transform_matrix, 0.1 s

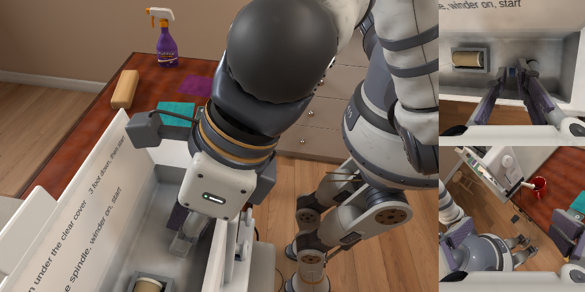R 255 -86 425, 20 71 -67, 70 -59 -41, 120. L 366 456 281, 31 11 -94, 3 -99 -11, 19. Camera 302 613 589, 12 -70 -71, -98 -18 2
right matrix: 0.690 0.696 0.202 0.255 0.385 -0.588 0.711 -0.086 0.613 -0.413 -0.673 0.425; gripper: 0.120
left matrix: 0.950 0.035 0.311 0.366 -0.001 -0.993 0.114 0.456 0.313 -0.109 -0.943 0.281; gripper: 0.019

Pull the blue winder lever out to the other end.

left matrix: 0.950 0.035 0.312 0.366 -0.001 -0.993 0.115 0.456 0.314 -0.109 -0.943 0.280; gripper: 0.008
